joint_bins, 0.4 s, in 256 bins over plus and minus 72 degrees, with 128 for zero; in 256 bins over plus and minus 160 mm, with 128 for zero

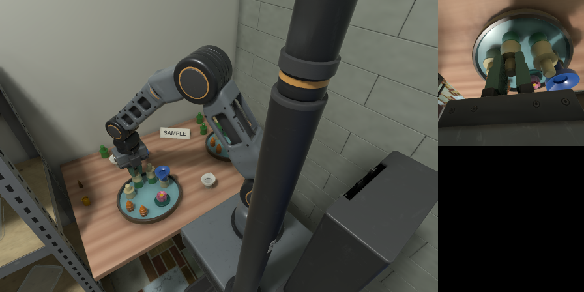R joints -29 27 107 0 45 29, 447 215 94, 1 0 -100, 0 -100 0, 15. Torso joints 518. Base. Camera -175 357 704, 59 -48 -65, -61 -79 4

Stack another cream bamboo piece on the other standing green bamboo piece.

128 128 128 128 128 128 71 128 128 128 128
